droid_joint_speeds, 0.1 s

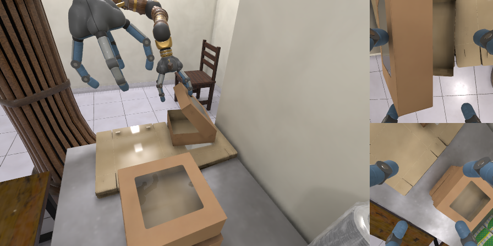R joints 48 88 -77 98 87 -87 98, 764 -211 469, 21 18 -96, 67 -74 1, 136, tips 0 -79 179, 76 0 179, 0 76 179, -76 0 179. L joints 48 79 -100 105 -118 70 -39, 745 181 236, 31 -9 -95, -20 -98 2, 170, tips 0 94 179, 95 0 179, 0 -95 179, -95 0 179. Torso joints 428. Camera 1106 -590 661, -29 76 -59, 92 40 6

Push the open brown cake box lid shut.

[-0.04, -0.20, -0.04, 0.07, -0.19, 0.23, 0.12, 0.30, 0.000, 0.015, 0.000, -0.026, 0.000, 0.000, 0.000, -0.026, 0.000, 0.026, 0.000, 0.000, -0.04, -0.24, -0.29, 0.12, -0.40, -0.08, 0.30, 0.13, 0.000, 0.000, 0.000, 0.000, 0.000, 0.000, 0.000, 0.000, 0.000, 0.000, 0.000, 0.000, 0.001]
